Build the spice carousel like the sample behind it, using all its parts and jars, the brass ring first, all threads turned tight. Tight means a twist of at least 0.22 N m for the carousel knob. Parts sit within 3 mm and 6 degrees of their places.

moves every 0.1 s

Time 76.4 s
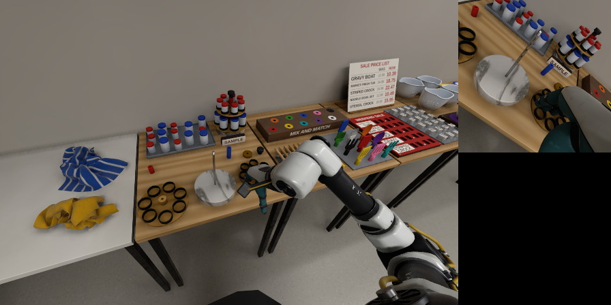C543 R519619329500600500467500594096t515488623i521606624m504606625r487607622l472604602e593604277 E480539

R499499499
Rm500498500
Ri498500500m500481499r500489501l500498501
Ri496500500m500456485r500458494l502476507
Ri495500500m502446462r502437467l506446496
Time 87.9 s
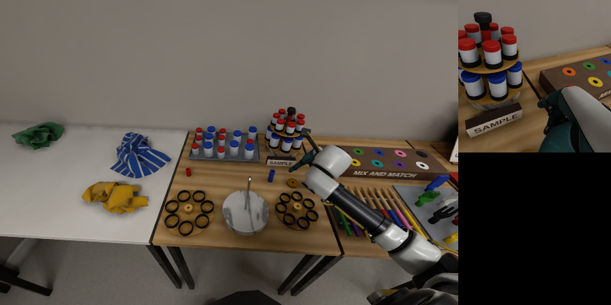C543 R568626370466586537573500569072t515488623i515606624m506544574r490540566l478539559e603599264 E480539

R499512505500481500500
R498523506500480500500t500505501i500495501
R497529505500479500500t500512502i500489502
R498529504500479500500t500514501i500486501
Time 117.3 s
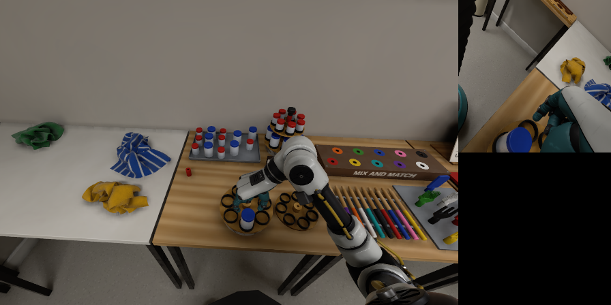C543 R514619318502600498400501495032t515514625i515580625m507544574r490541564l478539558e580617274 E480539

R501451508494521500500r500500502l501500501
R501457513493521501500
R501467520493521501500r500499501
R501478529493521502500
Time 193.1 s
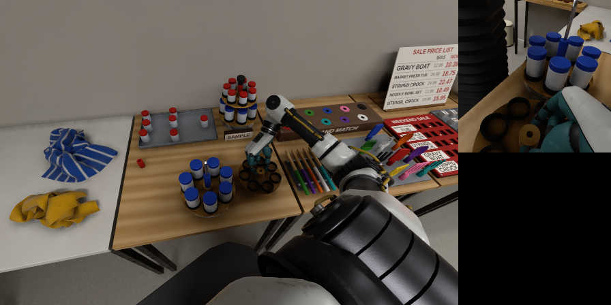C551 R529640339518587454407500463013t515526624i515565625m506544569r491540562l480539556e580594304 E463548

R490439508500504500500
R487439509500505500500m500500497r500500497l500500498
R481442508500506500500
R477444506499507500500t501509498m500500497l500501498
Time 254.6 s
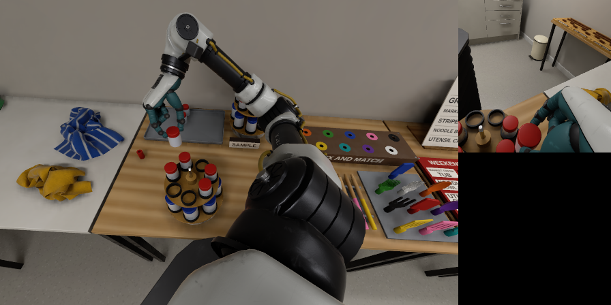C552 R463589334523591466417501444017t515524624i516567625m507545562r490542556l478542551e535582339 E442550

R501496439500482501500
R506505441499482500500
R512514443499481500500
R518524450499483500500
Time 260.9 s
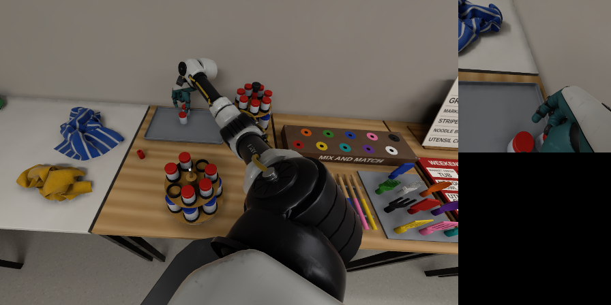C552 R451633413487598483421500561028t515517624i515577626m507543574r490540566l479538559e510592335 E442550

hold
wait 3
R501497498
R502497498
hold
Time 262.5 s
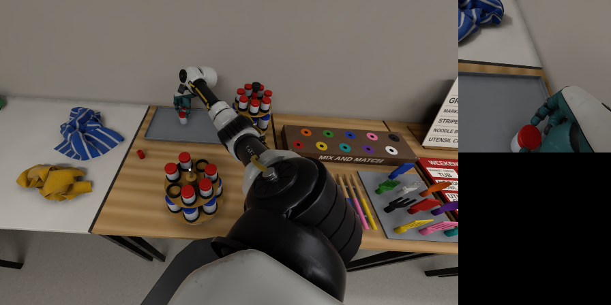C552 R451641413488598483420500561019t515523624i515570626m507543574r490540566l479538559e508593334 E442550

Rt500504500i500494500
R500501498t500502499i500497499
Rt500506499i500492498m500500499r500500499l500501499
Rt500511498i501488497m500500497r500500497l501500497
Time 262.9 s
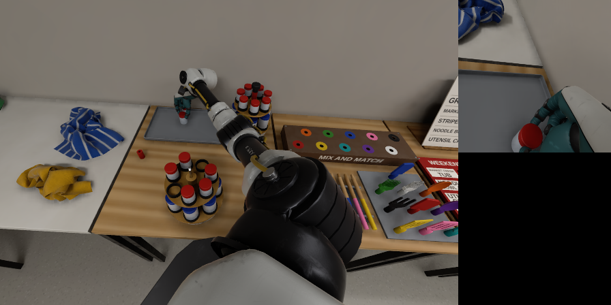C552 R451642413487598483420500561017t515524624i515568625m507544574r490540566l479539559e508593334 E442550

R501498498l501500497
R501496496t501512497i502488497m500500497r500500497l501500497
R501486489500496500500m500500497r500500497l500500498
R500475480500490500500m500500497l500500498
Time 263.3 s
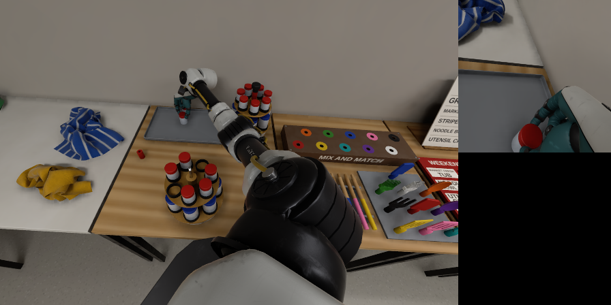C552 R451641412488598483420501560016t515525624i515568625m507544570r491540562l479539555e510594334 E442550

R500464468501486501500m500500497r500500497l500501498
R501461457500483501500
R502461448500482500500m500500497r499501497l500501498
R503463446500482500500
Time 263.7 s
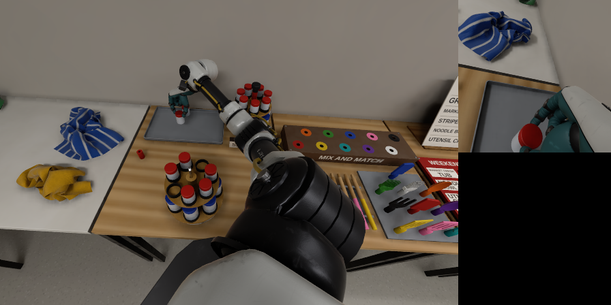C552 R451628398491598482409500542016t515525624i515568625m507544566r490540558l479540553e522596333 E442550

R503466445499482500500m500500497l500501499
R503468444499481500500m500501498r500501499l500501499
R503468443499480500500
R502469443499480500500
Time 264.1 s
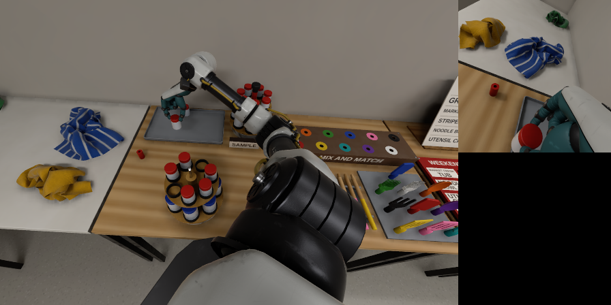C552 R452617378496598481402500520016t515525624i515568625m507545563r490542557l478541551e536591334 E442550

R501469442499480500500r500501499l500501500
R499470442499479500500
R497469442499479500500
R494469443499479500500
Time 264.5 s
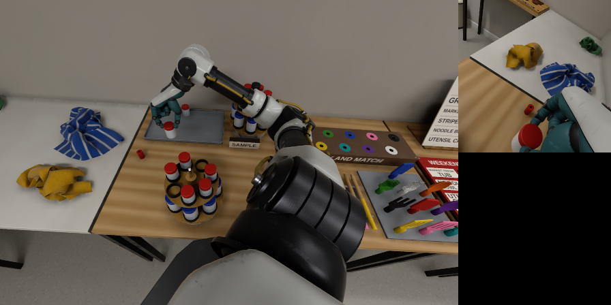C552 R452606357502598480400500493016t515525624i515568625m507545563r490542556l478542551e542585336 E442550

R492469444499479501500
R491470443499478501500
R492472443499479500500
R494475440499478500500
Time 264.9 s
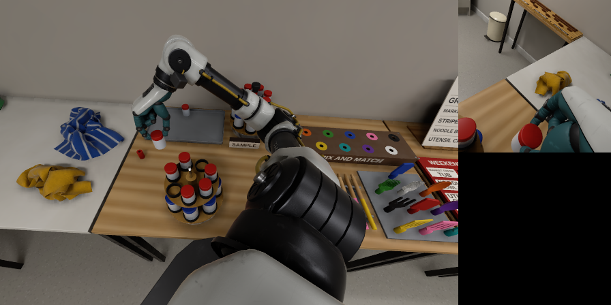C552 R450596336507598481406500466016t515525624i515568625m507545563r490542556l478542551e534589336 E442550

R499480439500479500500
R506487439500479500500
R515497443500480500500
R522507449499480500500
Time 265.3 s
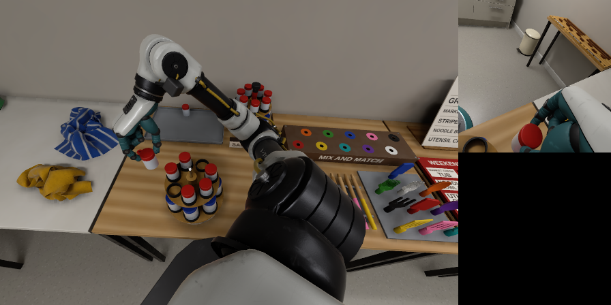C552 R452591314511598484418500442016t515525624i515568625m507545563r490542556l478542551e524596333 E442550

R527517463499481500500
R527523478499482499500
R524525494499485499500
R518522504499488500500
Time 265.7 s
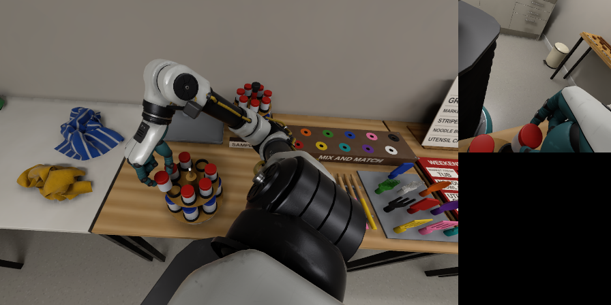C552 R460598304515598486433500426016t515525624i515568625m507545563r490542556l478542551e534595333 E442550

R510513506500493500500
hold
hold
hold
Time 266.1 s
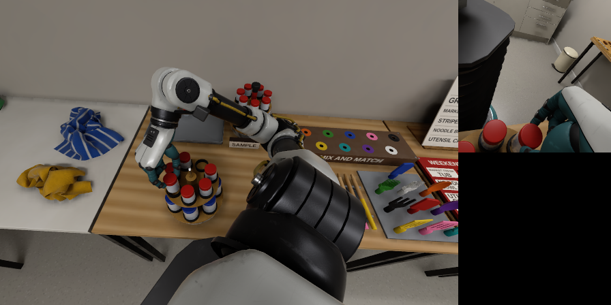C552 R464603306516598487439500421016t515525624i515568625m507545563r490542556l478542551e538593333 E442550

hold
hold
R499499499
R499500499
hold
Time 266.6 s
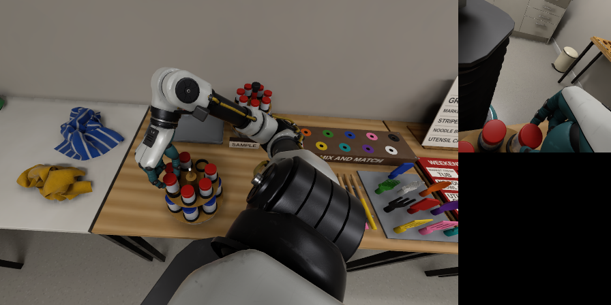C552 R464603306517598487439500421016t515525624i515568625m507545563r490542556l478542551e538593333 E442550

R499499499
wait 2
R499501498
R499504498
R499509498
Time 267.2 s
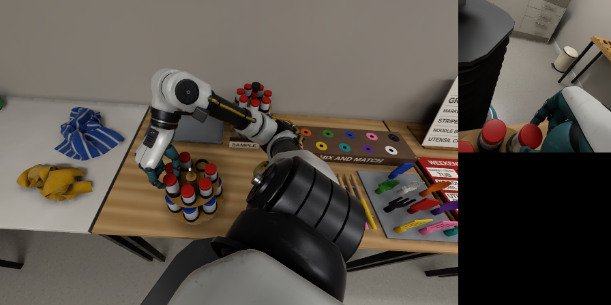C552 R464604306517598487439500421016t515525624i515568625m507545563r490542556l478542551e538594332 E442550

R499511498
R499510498
R499507499
hold
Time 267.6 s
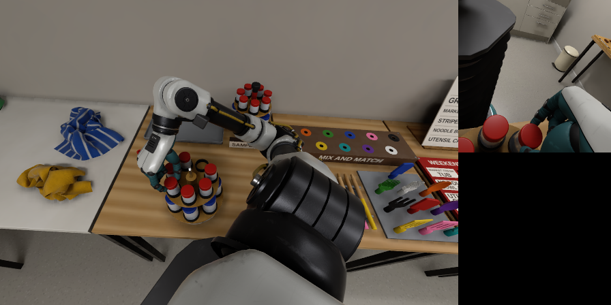C552 R464608306516598487439500421016t515525624i515568625m507545563r490542556l478542551e538597330 E442550

R500501499t500509498i501491498
Rt500503500i500497500
Rt500499500i500501500
Rt500497500i500503500
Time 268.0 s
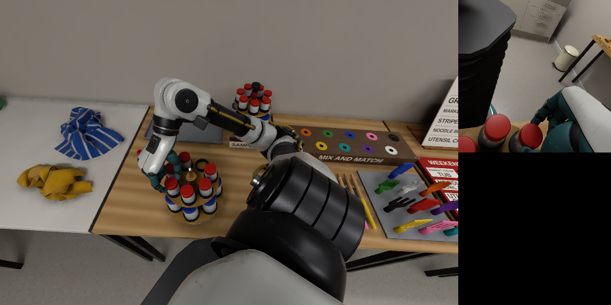C552 R464609306517598487439500421018t515524624i515569626m507545563r490542556l478542551e539597330 E442550

R499499499t500495500i500504500
hold
Ri500503500m500499504r500498502l500499501
Rm500499507r500498506l501498505
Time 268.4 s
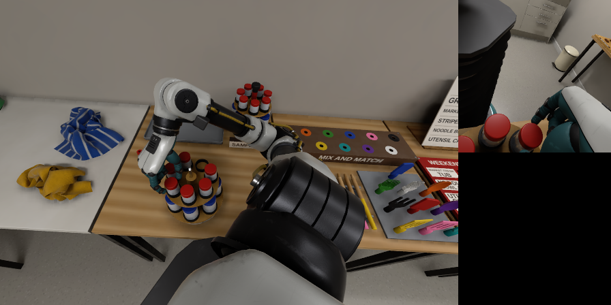C552 R464609306517598487439500421024t515520624i515573626m507544564r490542557l478542551e539598330 E442550

Rm500499507l500499503
Rm499500506l501499505
R499497499500501500500m499500504r500500502l500499504
R498490500500507500500r500500502
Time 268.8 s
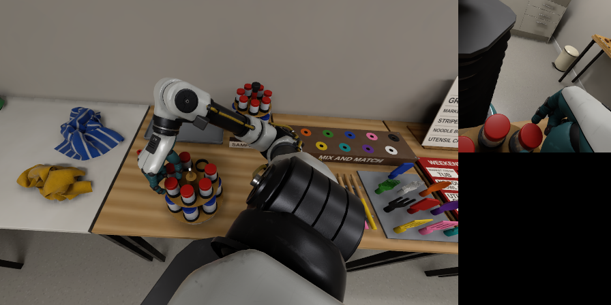C552 R464609306516598487439500421025t515519624i515575626m506543573r490540562l479540557e539597330 E442550

R496481502500514500500r500500502
R493477508500519500500m500500501r500500502l501500501
R487478514500521500500t500498500i500502500r500500502
R481485524500521500500
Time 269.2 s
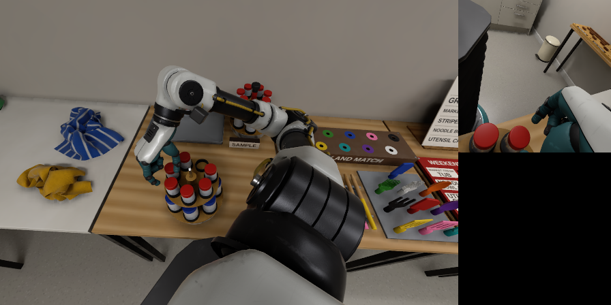C552 R461602309513598484423500436025t515519624i515575626m506543574r490540565l479539559e544586335 E442550

R477492533500521500500
R477501543500522500500
R480506549500522500500
R486511554501522500500
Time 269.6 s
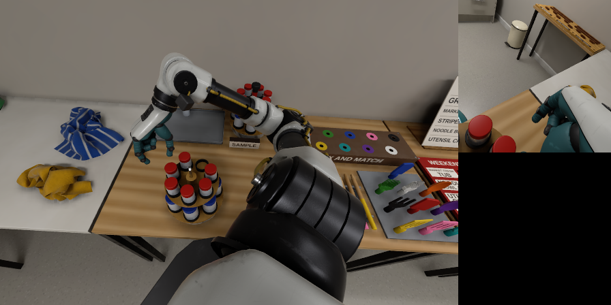C552 R453601324509598480409500460027t515517624i515577626m506543574r490540566l479539559e542588335 E442550

R491512556501522500500
R495514558501522500500
R497515558501522500500
R499517558501522500500
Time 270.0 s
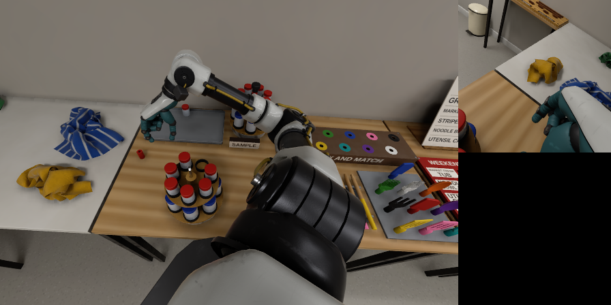C552 R450607346503598479401500487027t515517624i515577626m506543574r490540566l479539559e543587335 E442550

R499517558501521500500
R499517559501522500500
R499517559501522500500
R499517559501522500500
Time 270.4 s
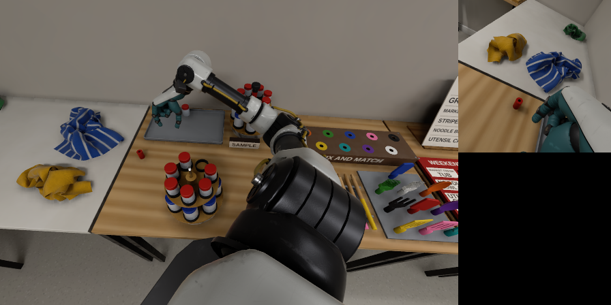C552 R450613365498598479401500512027t515517624i515577626m506543574r490540566l479539559e539591334 E442550

R499517558501522500500
R499517557501521500500
R499517556501522500500
R500516554501522500500
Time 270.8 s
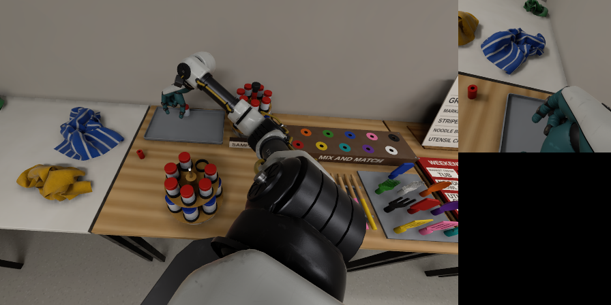C552 R450620390491598480409500542027t515517624i515577626m506543574r490540566l479539559e528595333 E442550

R501516552501522500500
R502515549501521500500
R503514547501522500500
R503512542502522500500
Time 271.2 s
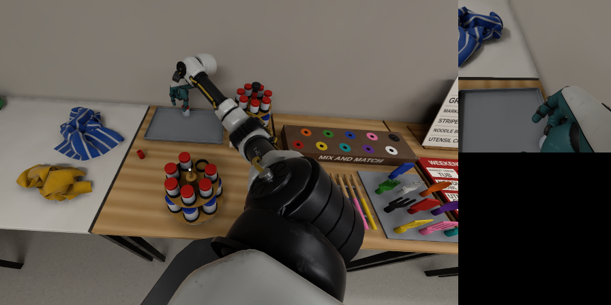C552 R450627410486598483425501566027t515517624i515577626m506543574r490540566l479539559e515594334 E442550

R504511538502522499500
R503509531501522499500
R502507525501522500500
R501505518501521500500
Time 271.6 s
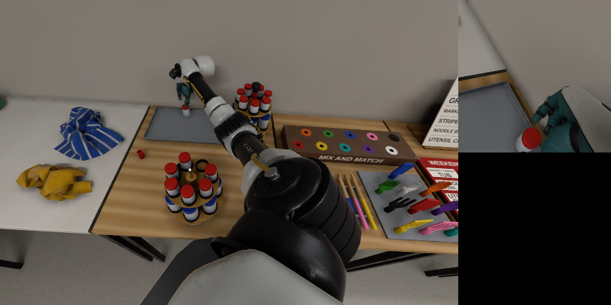C552 R452632423482598488447501584027t515517624i515577626m506543574r490540566l479539559e505591335 E442550

R501504513501518500500
R501501506501512500500
R500499501
hold
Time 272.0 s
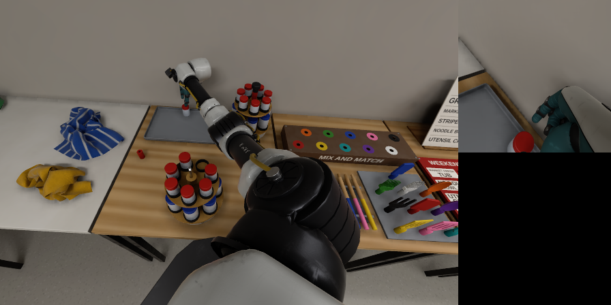C552 R452633427480598492462500592027t515517624i515577626m506543574r490540566l479539559e502591334 E442550

hold
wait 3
R502497498
hold
R502497498
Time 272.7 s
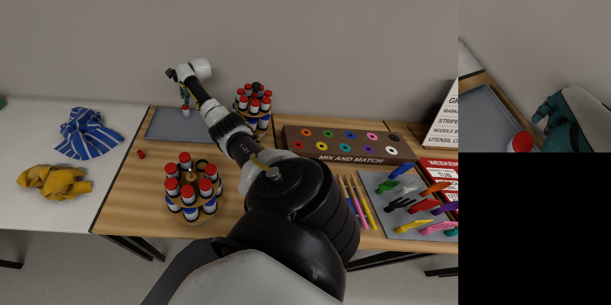C552 R452633427481598492462500592027t515517624i515577626m506543574r490540566l479539559e502591334 E442550

hold
hold
R500506498500506500500
R500514498500511500500t500505500i500494500
R500521497500510500500
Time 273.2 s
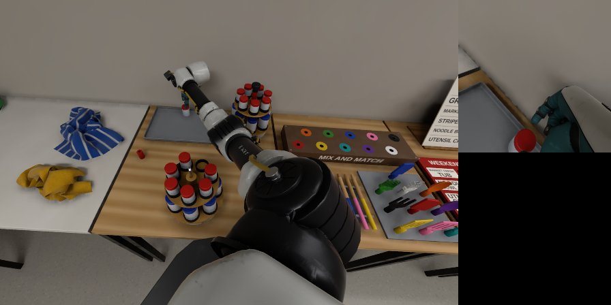C552 R452637427480598494470500595023t515520624i515574626m506543574r490540566l479539559e502593333 E442550

R500518498t500505500i500493500
R501513498t500504500i500493500
R501507499t500504500i500493499
R501502498t500501500i500498499
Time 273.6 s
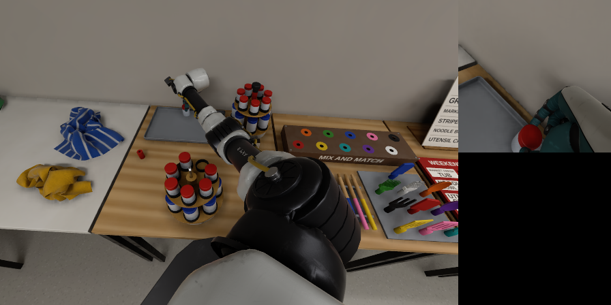C552 R452642428480598494472500596017t515523625i515568626m506543574r490540566l479539559e500594332 E442550

Rt500504499i500495499
Rt501509498i501491498m500500498r500500498l500500498
Rt501511497i501487497m500500497r500500497
Rm500500497r500500497l501500497
R500497497m500500497r500500497
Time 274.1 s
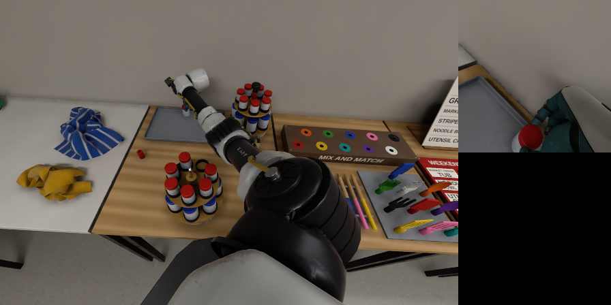C552 R452642428480598494472500596016t515524624i515567625m506543571r490540563l479539557e500594332 E442550

R501488493500496499500t501511498m500500497r500500497l501500498
R501478487500492500500m500500497r500500497l500500498
R500469476500490500500
R497467465500491500500m500500497r500501497l500500498
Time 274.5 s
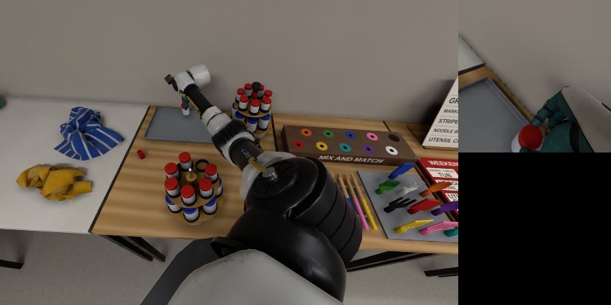C552 R452636423481598493464500593016t515524624i515567625m506543568r490540560l479539554e506597331 E442550

R492470456500492500500
R488473452500493500500m500500497l500501498
R487477451499493500500m500501498r499501498
R487478453499493500500
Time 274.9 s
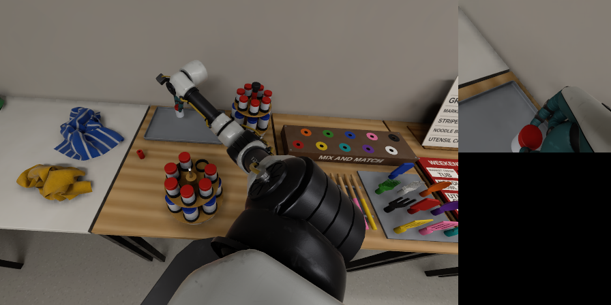C552 R448627407482598491456500590016t515524624i515567625m506544564r490541557l479540552e516603328 E442550

R488483461499494501500
R489489469t500511497i502489497m500501499r500502499l500501499
R493495481
R496497491500500500500
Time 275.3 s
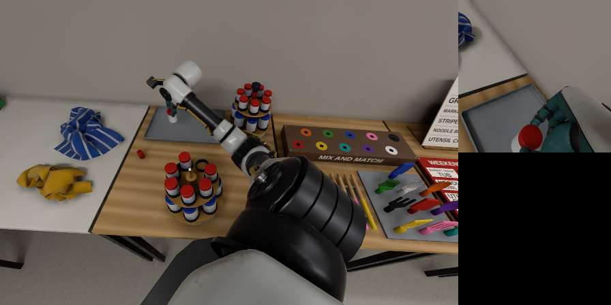C552 R444623395482598490451500587017t515524624i515567625m506545563r490543556l478541551e519606326 E442550

hold
R500497499
hold
B500501498
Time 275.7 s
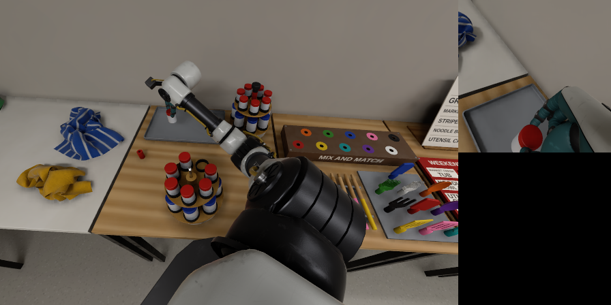C552 R444623394482598490451500587017t515524624i515566625m506545563r490543556l478541551e519606325 E442550

B501506492
B503512482
B506520472
B508527462
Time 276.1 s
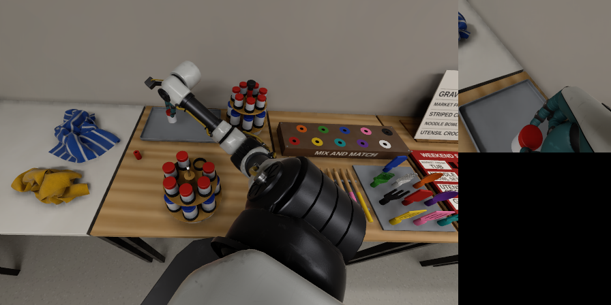C552 R444623394482598490451500587017t515524624i515566625m506545563r490543556l478541551e517606324 E442550

B510534453
B511539444
B513544436
B515548429
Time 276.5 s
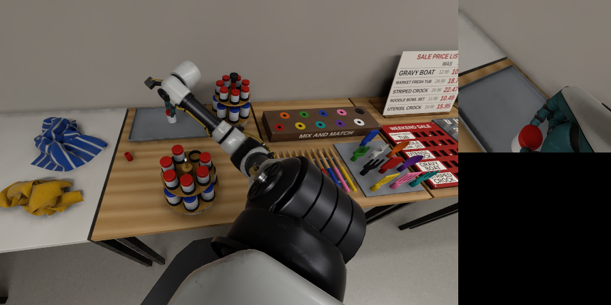C552 R444622394482598490451500587017t515524624i515566625m506545563r490543556l478541551e519606323 E442550

B517552424
B518555421
B519557418
B519558416
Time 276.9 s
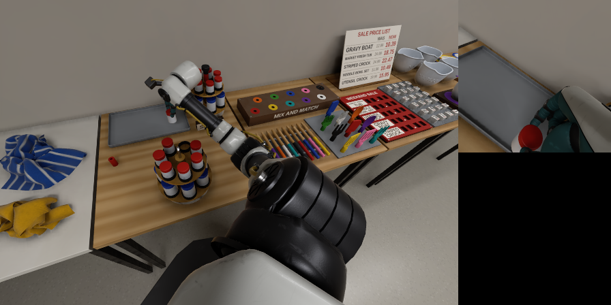C552 R444622394482598490451500587017t514524624i515566625m506545563r490543556l478541551e518606325 E442550

B519558415
B519558415
B518555419
B518554421
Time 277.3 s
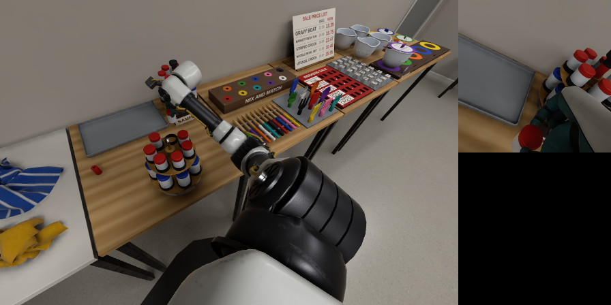C552 R444622395482598490451500587017t514524624i515566625m506545563r490543556l478541551e518606326 E442550

B516550428
B514546433
B512541440
B511536448
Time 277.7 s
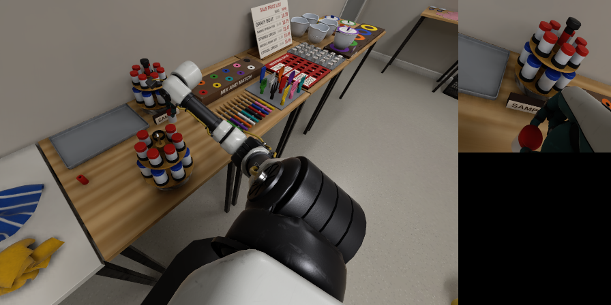C552 R444623395482598490451500587017t514524624i515566625m506545563r490543556l478541551e520606324 E442550

B509530457
B507523466
B504516476
B502509487
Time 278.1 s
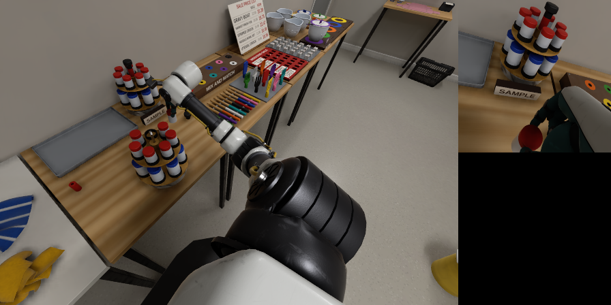C552 R445623395482598490451500587017t514524624i515566625m506545563r490543556l478541551e520606326 E442550

hold
hold
hold
hold
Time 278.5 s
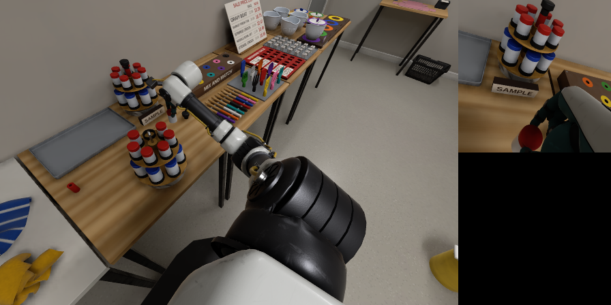C552 R444623395482598490451500587017t514524624i515566625m506545563r490543556l478541551e519606325 E442550

hold
E507498
E529491
R501498499 E562482
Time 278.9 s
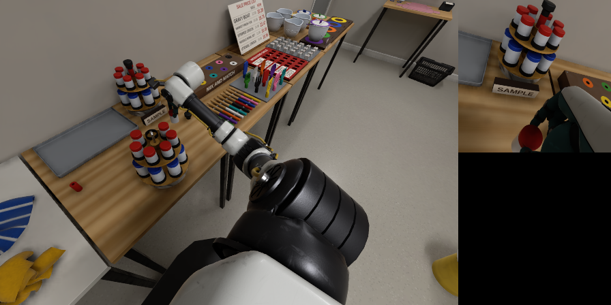C551 R449623396482598491454500589017t514524624i515566625m506545563r490543556l478541551e522606325 E444549

E595473
E618467
E623466
E608470
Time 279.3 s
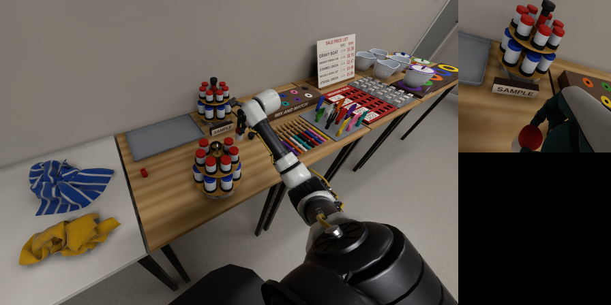C545 R524625398479598499495500600017t514524624i515566625m506545563r490543556l478541551e560609304 E468542

E577478
hold
hold
hold
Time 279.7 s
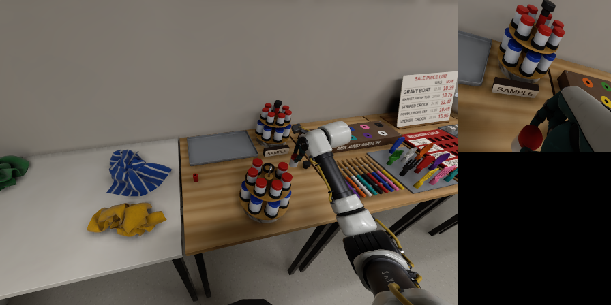C541 R567627385480598504520500598017t514524624i515566625m506545563r490543556l478541551e578610284 E483538

Rt501512498
hold
hold
R498496499
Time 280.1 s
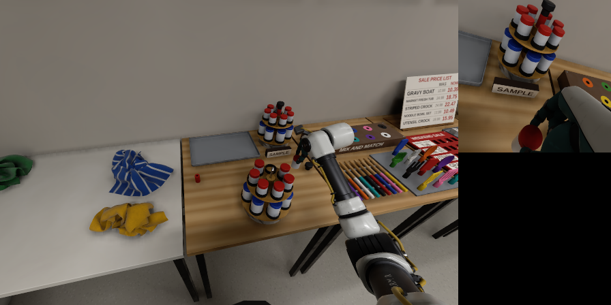C541 R569627384480598505521500598017t514524624i515566625m506545563r490543556l478541551e579610283 E484538

R493484497500498500500
R485471494500497500500
R474460490500495500500
R463457486500493500500
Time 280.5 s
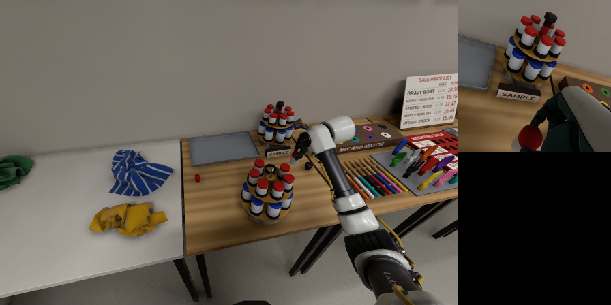C541 R564619382480598504518500598017t514524624i515567625m506545563r490543556l478541551e578609285 E484538

R456460482500490500500
R453466479500489500500
R453477472500489500500
R455487466500490500500
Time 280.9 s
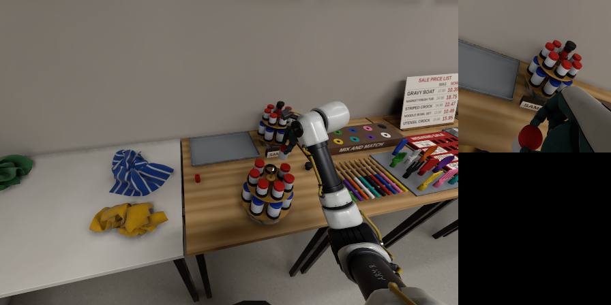C541 R550607376479598502507500600017t514524624i515567625m506545563r490543556l478541551e569611289 E484538

R465498466500491500500
R476505472499493500500
R488505483
hold
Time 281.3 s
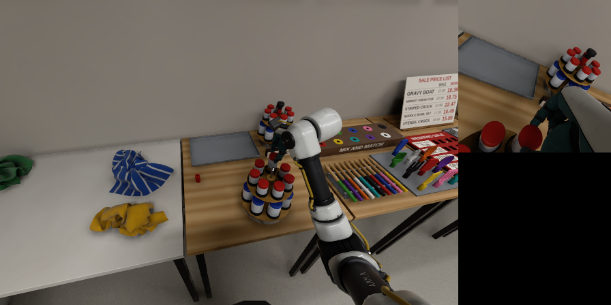C541 R538607365480598499496500600017t514524624i515566625m506545563r490543556l478541551e565616286 E484538

R498499498
hold
hold
R499500501
